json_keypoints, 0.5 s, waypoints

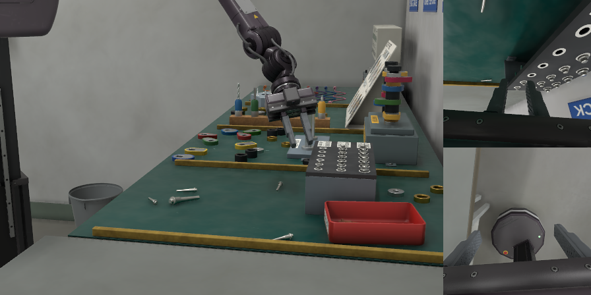R 404 -215 1004, 0 0 -100, -41 -91 0, 110. L 383 577 1033, 66 -20 -72, 44 88 15, 27. Base. Camera 1348 -226 1311, -83 51 -23, 53 85 -1
{"right": {"points": [404.0, -214.8, 1124.1, 430.5, -155.9, 1003.9, 376.6, -274.2, 1004.3]}, "left": {"points": [303.8, 601.8, 1119.1, 393.4, 598.2, 1036.1, 372.9, 556.8, 1028.9]}, "base": [0.0, 0.0, 0.000]}

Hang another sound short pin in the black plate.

{"right": {"points": [404.1, -215.0, 1124.1, 430.6, -156.0, 1003.9, 376.8, -274.3, 1004.3]}, "left": {"points": [283.5, 602.9, 1088.0, 326.3, 604.5, 973.4, 293.1, 571.6, 970.2]}, "base": [0.1, 0.1, 0.000]}
